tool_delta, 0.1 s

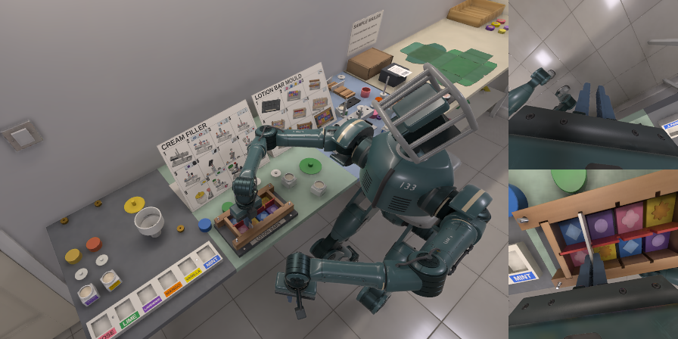R -71 993 650, 0 100 1, 79 0 62, 3. L 75 962 353, 0 100 1, -98 0 20, 13. Base. Camera 1056, -3 73 68, 100 5 0

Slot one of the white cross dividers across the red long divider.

R500500503500500500497 B500500500
